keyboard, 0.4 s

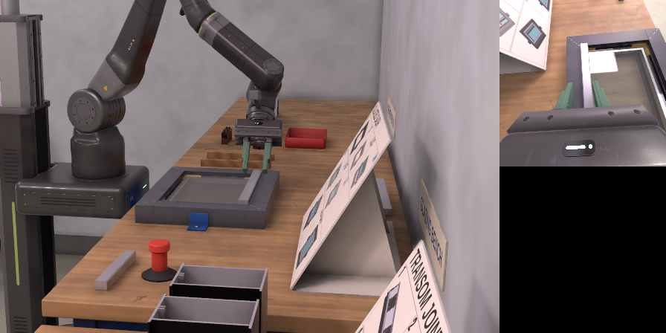R 18 405 1708, -8 71 -70, -99 0 12, 36. Base. Camera 495, 0 23 97, 100 -1 0

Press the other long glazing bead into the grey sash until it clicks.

> d79 r21 w19 z61
